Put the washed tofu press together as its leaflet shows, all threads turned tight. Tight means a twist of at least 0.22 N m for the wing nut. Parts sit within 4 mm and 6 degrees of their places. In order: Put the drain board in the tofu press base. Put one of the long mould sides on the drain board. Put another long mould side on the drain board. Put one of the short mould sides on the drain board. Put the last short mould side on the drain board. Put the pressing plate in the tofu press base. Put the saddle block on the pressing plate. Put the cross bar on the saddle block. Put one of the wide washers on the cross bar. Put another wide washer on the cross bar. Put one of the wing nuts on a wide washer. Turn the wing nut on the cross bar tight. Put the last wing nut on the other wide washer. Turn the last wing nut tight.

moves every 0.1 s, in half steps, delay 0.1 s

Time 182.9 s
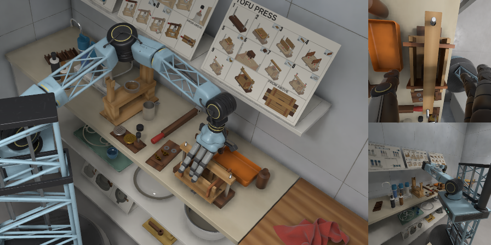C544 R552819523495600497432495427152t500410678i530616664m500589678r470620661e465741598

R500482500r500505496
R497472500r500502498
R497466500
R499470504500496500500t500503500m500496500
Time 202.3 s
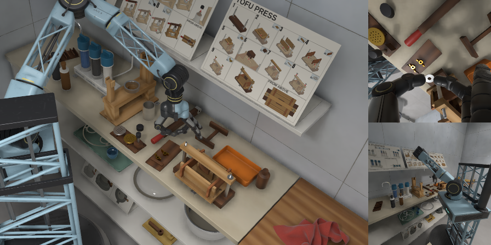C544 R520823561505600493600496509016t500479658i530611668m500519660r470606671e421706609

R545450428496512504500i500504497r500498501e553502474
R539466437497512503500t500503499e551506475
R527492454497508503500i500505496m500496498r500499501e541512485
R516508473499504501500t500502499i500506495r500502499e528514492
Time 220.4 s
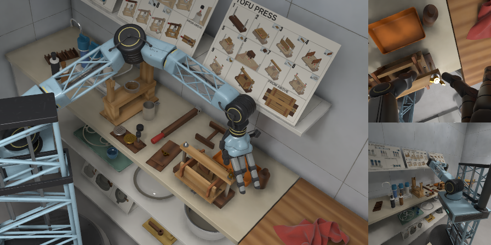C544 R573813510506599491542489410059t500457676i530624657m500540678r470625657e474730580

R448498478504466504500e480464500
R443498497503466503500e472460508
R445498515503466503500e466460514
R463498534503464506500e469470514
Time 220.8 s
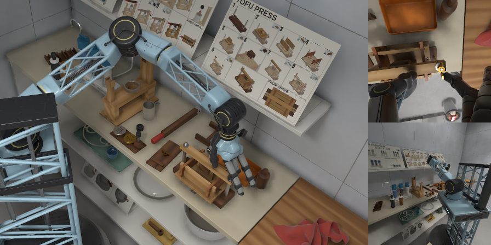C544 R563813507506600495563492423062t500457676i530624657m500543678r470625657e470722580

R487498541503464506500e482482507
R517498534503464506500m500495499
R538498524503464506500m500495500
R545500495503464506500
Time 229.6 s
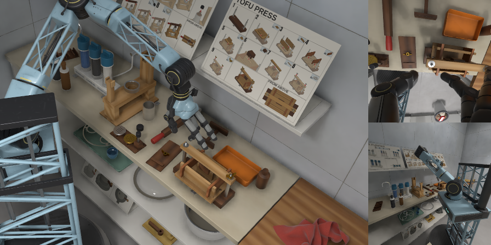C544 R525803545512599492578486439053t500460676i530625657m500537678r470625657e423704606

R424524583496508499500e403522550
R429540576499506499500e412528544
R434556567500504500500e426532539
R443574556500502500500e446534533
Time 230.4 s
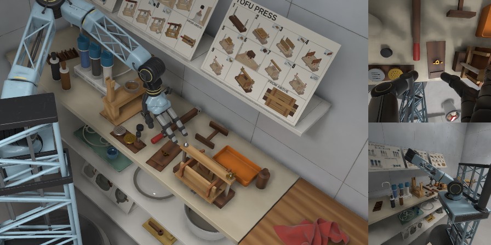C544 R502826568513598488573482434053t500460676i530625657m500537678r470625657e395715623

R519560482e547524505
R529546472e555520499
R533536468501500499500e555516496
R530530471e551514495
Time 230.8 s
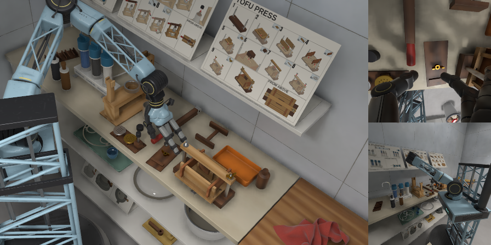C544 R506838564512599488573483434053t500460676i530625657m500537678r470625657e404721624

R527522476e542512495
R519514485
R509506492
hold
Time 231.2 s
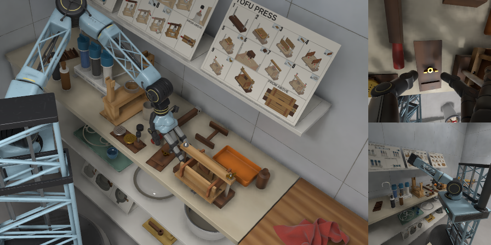C544 R511842560513599488573483434053t500460676i530625657m500537678r470625657e413724623

hold
hold
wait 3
R503514494500498500500
R506528492
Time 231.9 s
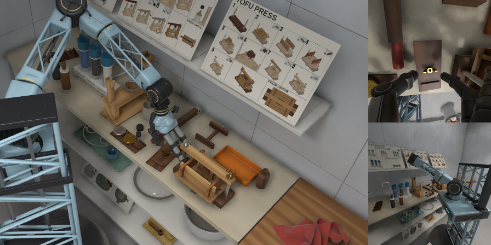C544 R510842560513598488573483434053t500460676i530625657m500537678r470625657e413724623

R507536490500496500500
R504530493501496499500e514514503
R501518496e508512503
Re503508503
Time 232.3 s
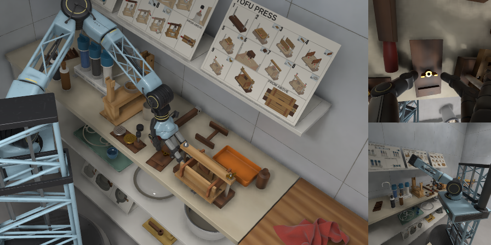C544 R512849558514598489575483436053t500460675i530625657m500537678r470625657e417726623

R501504499t500499500m500499500
Rm500495500
Rm500492500
Rm500489500
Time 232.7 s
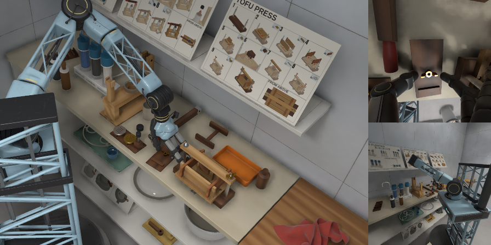C544 R512849558513599490575483436051t500460675i530625657m500535678r470625657e417727623

Rt500502500i500499501m500498499r500499501
Rt500507499i500493506m500495498r500494505
Rt500511498m500490496r500493506
Rt500511498i500493506r500492506
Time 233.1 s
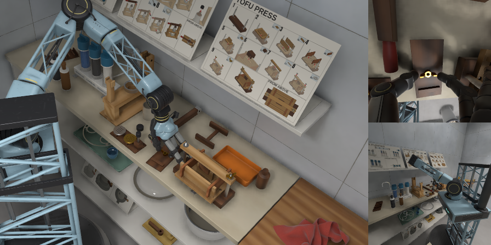C544 R512849559513599490575483436042t500462675i530622659m500528677r470622659e417727623

Rt500512498i500492506m500488497r500492506
Ri500492506m500488497r500492506
Ri500492506m500487497r500492505
Rt500510498i500492505m500486496r500492505
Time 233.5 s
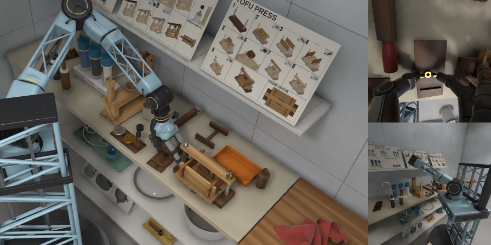C544 R512849558514599489575483436036t500467675i530613667m500526676r470613666e417727623

Ri500492505r500492505
Rr500492505
Rt500510498i500493504r500492505
Rr500492505
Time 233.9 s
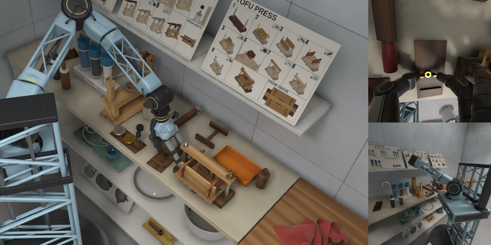C544 R512849558514598489575482436036t500467675i530604672m500526676r470606670e417727623

R499502501500498500500
R499494501i500497501r500492504
R497478503
R489464508i500498501r500494503
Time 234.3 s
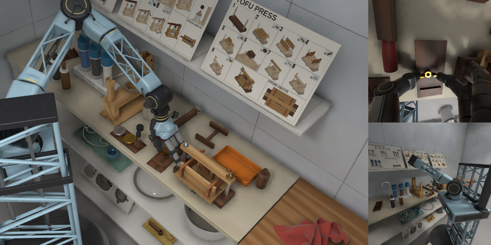C544 R512848558514598489575482437035t500467675i530599675m500526676r470600674e416727623

R473460518501500501500i500496501r500496502
R456464532
R444468543500498503500
R437468547e416480509
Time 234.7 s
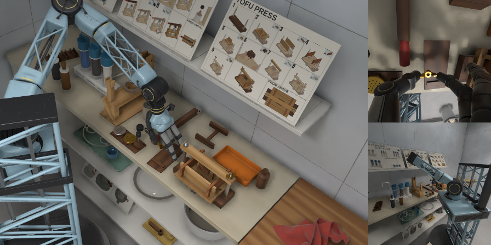C544 R505841563514598489575483437035t500467675i530594676m500526676r470596676e409721623

R437466547500498503500e414480506
R450464538e429480499
R476460521501500501500e458480494
R507452499501502501500e493482490
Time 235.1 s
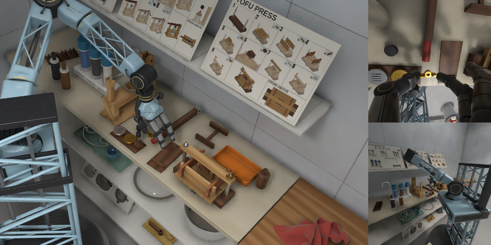C544 R494834571513599490576483438035t500467675i530594676m500526676r470595676e392717624

R536444479501504501500e523482486
R558436462501506499500e545480481
R567434454501506499500e555480479
R570436445501506499500e565480475
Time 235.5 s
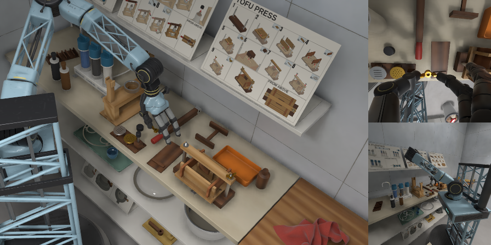C544 R502822567513599490574484435035t500467675i530594676m500526676r470595676e394713621

R570440440501508499500e571484472
R574446436501508499500e575486471
R576452434501508499500e581490468
R576464434501508499500e582494467
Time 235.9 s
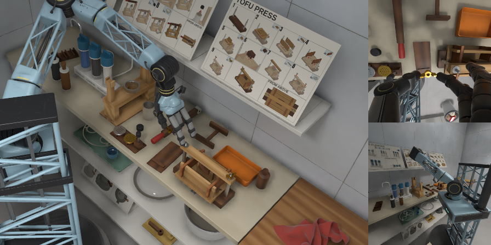C544 R517810555513599491571484432035t500467675i530594676m500526676r470595676e408709616

R571476436501508499500e581500468
R557490447501506499500e567506474
R537504466e545508483
R517512483e524508493
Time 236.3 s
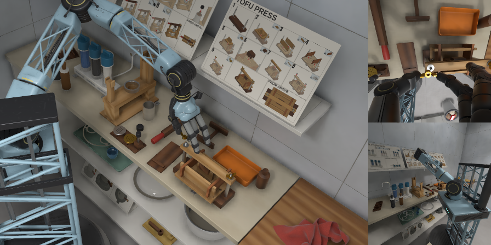C544 R530806543513599491568485428035t500467675i530594676m500526676r470595676e424709609

R506508494e507504499
R500504497499502499500e500502500
Re499500501
hold
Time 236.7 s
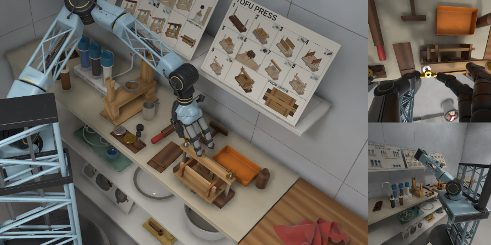C544 R531808542513599491567484427035t500467675i530594676m500526676r470595676e427710608

R500498500
hold
hold
hold
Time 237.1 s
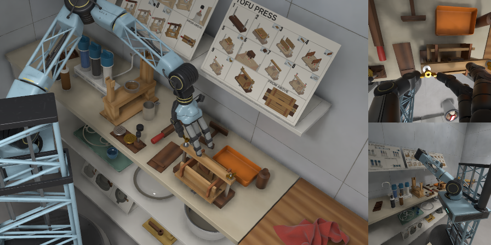C544 R531808542513599491567484427035t500467675i530594676m500526676r470595676e427710609

R500508500
R499514499
R499518499
R500516500
R500516500
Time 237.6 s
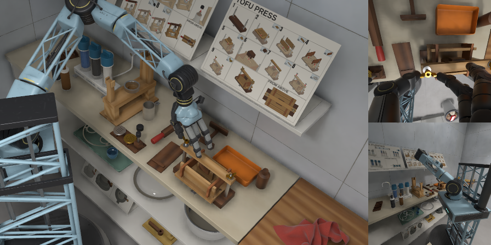C544 R531810541513599491567484427035t500467675i530594676m500526676r470595676e428710609

R500516500
R500510500
hold
hold
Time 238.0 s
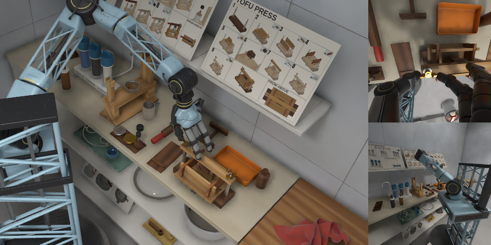C544 R531812541513599491567484427035t500467675i530594676m500526677r470595676e429711609

R500500500
hold
hold
hold
R500500500
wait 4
Rt500504499m500493498
Rt500499500m500499500
Rm500501500
Rt500499500
Rt500499500m500501500
Rt500498500i500502499m500502500r500502499
Rt500494500i500506498m500507500r500505497
Rt500490501i500515492m500511501r500516491
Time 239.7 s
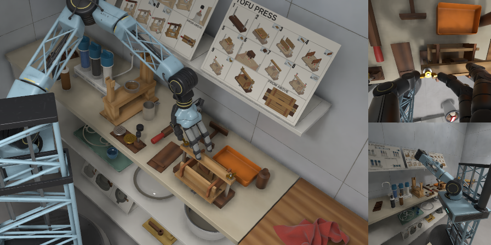C544 R531812542513599491567484427040t500465675i530594676m500529677r470595676e429711609

Rt500492501i500517491r500517490
Rt500496501i500516490r500516490
Ri500514490m500503500r500514490
Ri500512491r500511491
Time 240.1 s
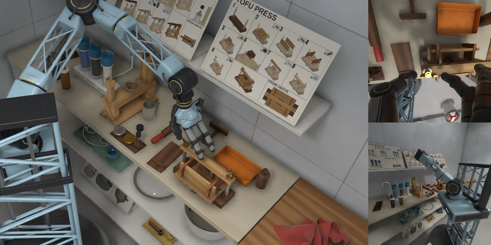C544 R531812542513599491567484427058t500457676i530612667m500539678r470612667e429711609

R503502511501492501500i500509493m500501500r500509493
R507506533503478503500
R501508541501470504500i500502498
R483504534501466504500
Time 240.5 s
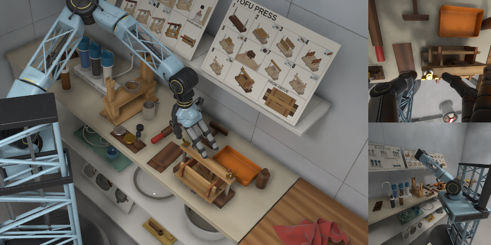C544 R532813544513599492572485432059t500457676i530624658m500540678r470624657e429710608

R474498511501466504500e485470484
R478496486504466504500e497466475
R481500466503468506500
R476500453501468504500
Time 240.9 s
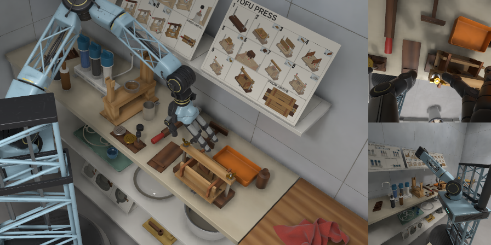C544 R528813548512599496586488451059t500457676i530625657m500540678r470625657e426705605

R461498457501468504500
R448496470500468506500
R446498494500468506500e473466481
R456498521500468506500
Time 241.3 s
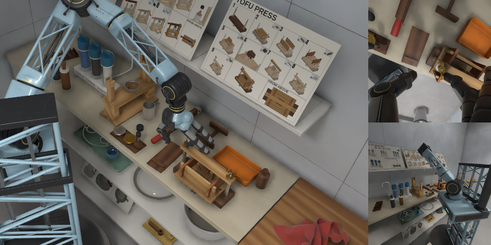C544 R521813540509600500596491472062t500457676i530625657m500543678r470625657e426696597

R478500535500466506500m500495500
R505500540497466506500
R532498530497466506500m500495500
R551500515499466507500e543514489
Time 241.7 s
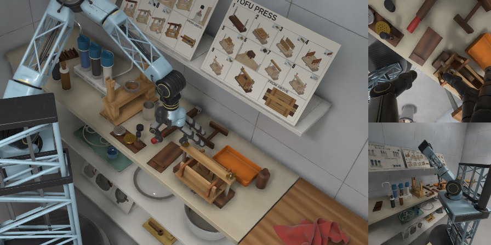C544 R516813544506600501600494494059t500457676i530625657m500540678r470625657e422692595

R554500484500466506500e558512477
R547502457500466506500m500504501e560506467
R525498439499466504500m500506501e548494461
R501498432497468503500m500505500
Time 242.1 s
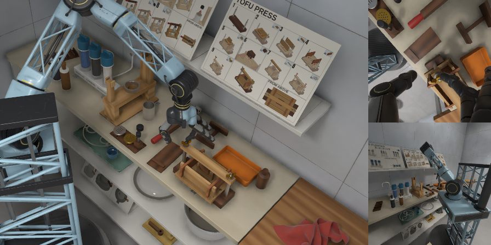C544 R525813543502600501598498519056t500457676i530625657m500537678r470625657e431693591

R474498447497476503500
R454500473
R450500507
R459500532m500495499
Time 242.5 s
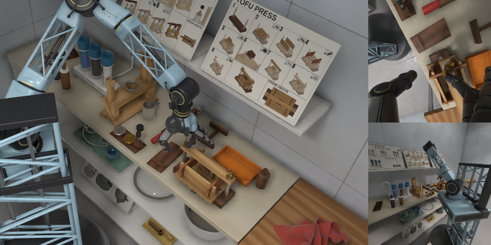C544 R521813533500600500594500535065t500457676i530625657m500546678r470625657e433689585

R480500548m500494499e469502522
R507500555m500494500e486514525
R529502544e510522521
R548504526e531526512
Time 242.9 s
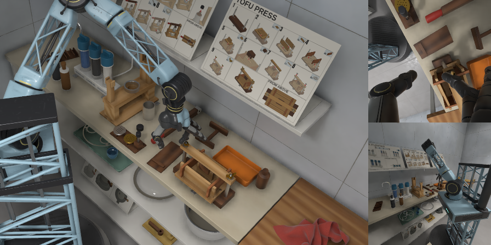C544 R517812540500600500594500534057t500457676i530625657m500538677r470625657e427688588

R554504495m500504501e544524499
R546502469m500506501e545518486
R522500454m500506501e534506481
R496500445m500505501e517492478
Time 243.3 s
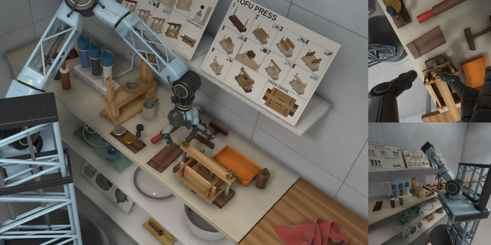C544 R525813542500600499594501535057t500457676i530625657m500538678r470625657e433692589

R472498457m500502500e495482483
R452498477e475478491
R449500505m500496499e462480504
R457500531500500500500m500494499e457486514
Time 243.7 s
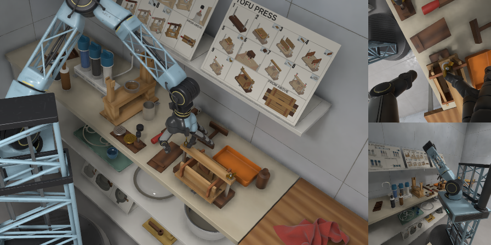C544 R522813533500600500594500535066t500457676i530625657m500546679r470625657e433690585

R480500548m500493499e469500522
R505500557m500494500
R529502547m500495500
R549504525
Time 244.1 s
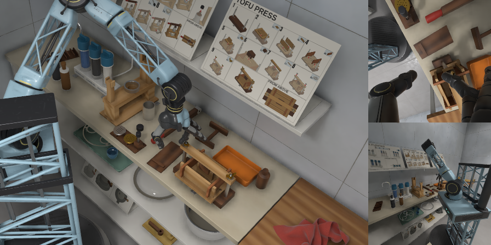C544 R517812540501600500594499534057t500457676i530625657m500538677r470625657e427688588

R554504495m500503501
R546502469m500505501
R522500454m500507501e534508483
R496500445m500505501e517498483
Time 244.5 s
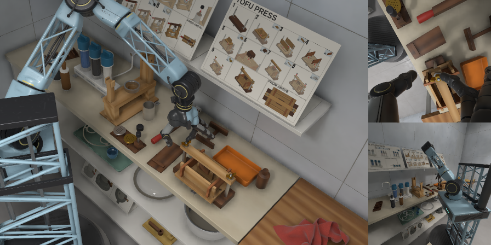C544 R525813542500600500594500535056t500457676i530625657m500537678r470625657e433692588

R471500459
R452500477m500499500
R450500504
R457500531m500494499
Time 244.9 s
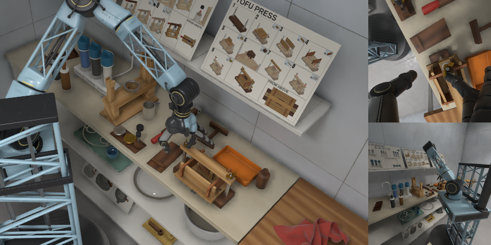C544 R521813533500600500594500535065t500457676i530625657m500546679r470625657e433690585

R480500548m500493499e469502525
R505500557m500494499
R531502546m500496499
R551504526
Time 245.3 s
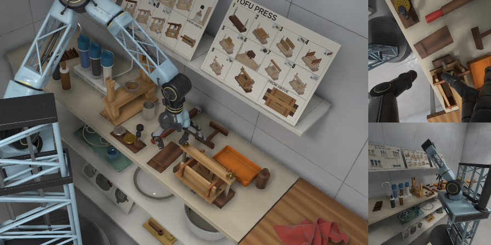C544 R517813540501600500594499534057t500457676i530625657m500537678r470625657e427688588

R552504496m500504501
R544502471m500506501e545518489
R523500455m500506501e535510485
R503500452m500505501
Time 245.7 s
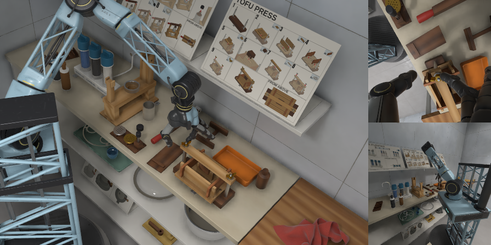C544 R525813542500600500594500535057t500457676i530625657m500538677r470625657e433692589

R488500462
R479498473
R476500481m500494499
R475500488m500490499
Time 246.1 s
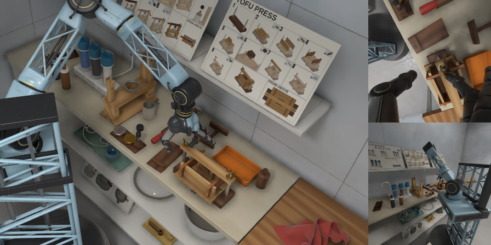C544 R524813534500600500594500535068t500457676i530625657m500549679r470625657e435691585

R475500491m500487499
R476500496m500483499
R476500501m500480498
R476500504m500476497
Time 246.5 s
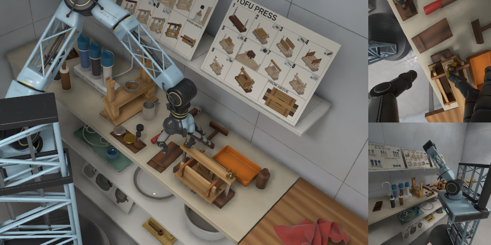C544 R521813533501600500594499535074t500457676i530625657m500555679r470625657e432689585

R476500507m500473497
R477500511m500469496
R479500513m500466495
Rm500463494e491500508
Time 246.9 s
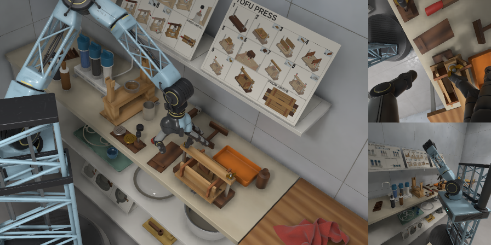C544 R518813533501600500594499533075t500457676i530625657m500556679r470625657e430688585

Rm500460493
Rm500458492
Rm500455491
Rm500453490
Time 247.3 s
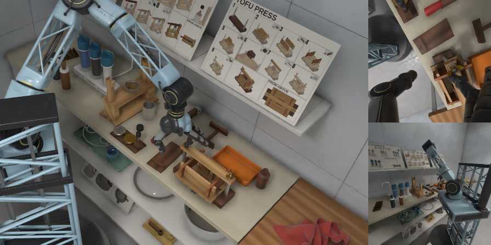C544 R518813534501600499595499532075t500457676i530625657m500555679r470625657e430688587

Rm500451489
R483500508m500450487
R503500506m500449486
R524498502m500448485
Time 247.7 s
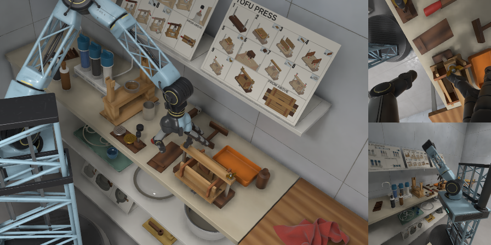C544 R518813534501600499595499531071t500457676i530625657m500552679r470625657e430688587

R530494499m500451485
R518486499
R507486501m500481492
R506492500m500524510
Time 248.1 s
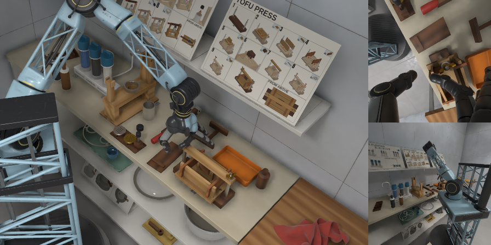C544 R523812534500600500594500534024t500457676i530625657m500505667r470625657e434690586

Rm500536513
Rm500535511
Rm500522504
hold
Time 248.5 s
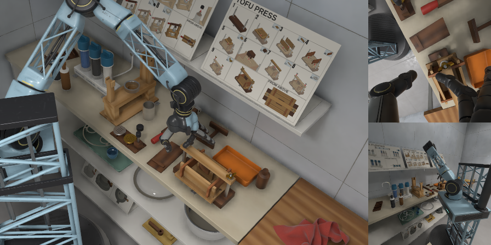C544 R524811534500600500594500535050t500457676i530625657m500531677r470625657e434690585

Rm500504500
R500494500m500501500
R500478500
R499462499e484490498
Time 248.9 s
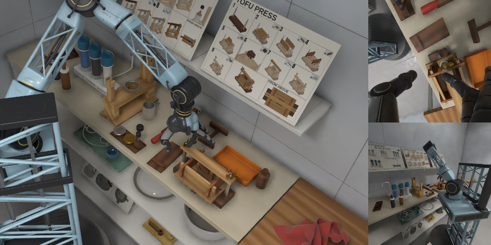C544 R524811534500600500594500535060t500457676i530625657m500541678r470625657e434690585

R494456494
R486460486t500497500m500503500
R472468469t500494500m500506500
R454474450t500490500m500509500
